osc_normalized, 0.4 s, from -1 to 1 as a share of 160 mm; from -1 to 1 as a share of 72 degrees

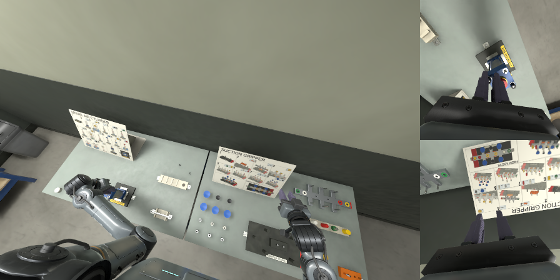R 363 -300 314, 71 0 -71, 0 100 -1, 30. L 164 570 172, 0 0 -100, -75 66 0, 13. Base. Head 15 64. Camera 220 16 991, 42 11 -90, 26 -97 0

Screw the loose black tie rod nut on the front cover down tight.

[0.000, 0.000, 0.000, 0.000, 0.000, 0.000, 0.37, 0.052, -0.022, -0.001, -0.001, 0.000, 0.687, 0.72, 0.000, 0.000, 0.000, 0.000, 0.000]
